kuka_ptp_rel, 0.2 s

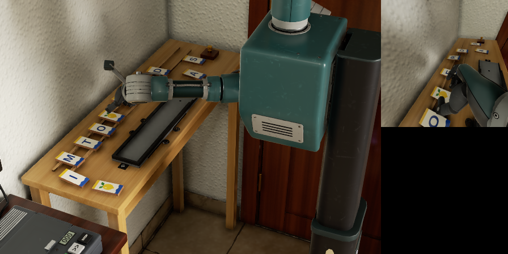R joints 23 27 -34 90 -17 -81 132, 628 -259 61, 65 4 -76, 7 -100 0, 31, tips 16 15 108, 16 78 109, 6 43 74, -10 40 66, -22 39 60. Torso joints 783. Base. Camera -217 1095 1082, 33 -75 -58, -92 -39 -2

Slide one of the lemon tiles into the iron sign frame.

PTP_REL {A1 2.94, A2 -3.54, A3 0.38, A4 -7.02, A5 0.88, A6 -2.91, A7 -1.36}
GRIP(27.4)
SET_thumb({thumb_x -0.1, thumb_y 0.6, thumb_z -1.5})
SET_index({index_x -0.1, index_y -1.3, index_z -1.0})
SET_little({little_x 0.6, little_y 0.0, little_z -1.3})
